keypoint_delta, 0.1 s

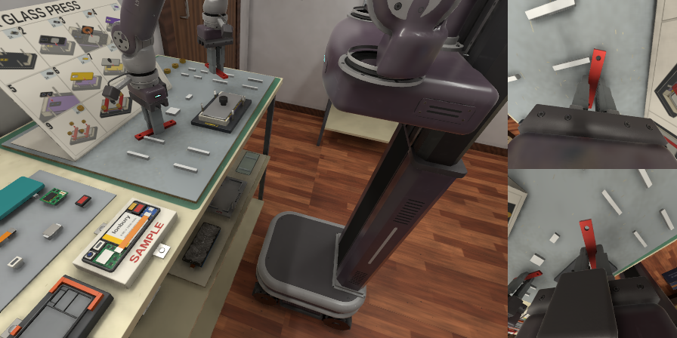R -103 316 810, -2 100 1, 79 1 61, 17. L -242 391 573, 1 100 0, -75 1 67, 17. Base. Camera 1253, 4 68 73, 100 -6 0

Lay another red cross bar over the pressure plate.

R529500446522500503484499492 L500500500512499489488499511 B500500500
